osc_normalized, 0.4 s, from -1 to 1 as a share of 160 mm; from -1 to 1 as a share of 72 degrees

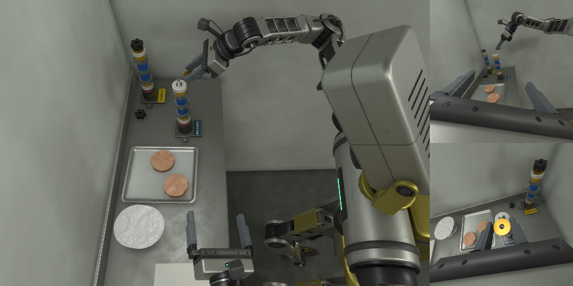R 494 -352 281, 74 7 -67, 9 -100 0, 35. L 370 68 265, 25 -97 -7, -89 -20 -42, 110. Base. Camera 344 304 930, 6 -54 -84, -99 -11 0

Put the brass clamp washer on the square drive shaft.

[0.182, 0.020, -0.055, 0.000, 0.000, 0.000, 0.55, 0.000, 0.000, 0.000, 0.000, 0.000, 0.000, -1.00, 0.000, 0.000, 0.000]
